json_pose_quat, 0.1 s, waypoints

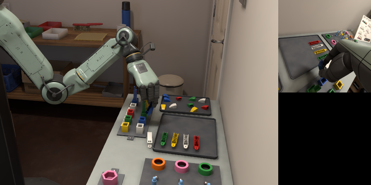R 578 264 105, 10 11 -99, 78 -62 1, 3, tips 19 39 148, 22 70 150, 8 54 76, -14 52 68. Base. Camera 1019 -648 617, -43 80 -42, 88 48 1
{"arm": {"position": [0.578, 0.264, 0.105], "rotation": [0.028, -0.899, -0.432, -0.070], "gripper": 0.003, "thumb": [0.019, 0.039, 0.148], "index": [0.022, 0.070, 0.150], "middle": [0.008, 0.054, 0.076], "ring": [-0.014, 0.052, 0.068]}, "base": [0.000, 0.000, 0.000]}

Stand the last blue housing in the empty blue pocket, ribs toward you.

{"arm": {"position": [0.554, 0.250, 0.110], "rotation": [0.059, -0.935, -0.271, -0.222], "gripper": 0.000, "thumb": [0.021, 0.056, 0.143], "index": [0.024, 0.053, 0.144]}, "base": [0.000, 0.000, -0.001]}
